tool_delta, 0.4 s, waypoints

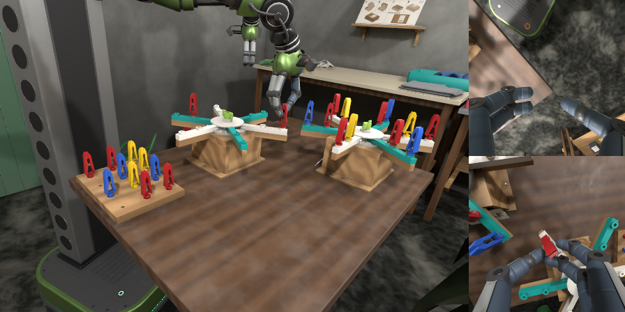R 136 200 730, -3 99 -13, -76 -11 -64, 6, tips 0 -11 141, 12 22 147, -12 3 141. L 57 148 1131, 0 100 0, -1 0 100, 37, tips 0 28 130, 12 -27 131, -12 -26 131. Base. Camera 354, 2 42 91, 100 -5 0

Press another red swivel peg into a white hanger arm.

R496558469503501481520t500488503i500499499m500518505 L500500500500500500501t500500500i500500500m500500500 B500500500
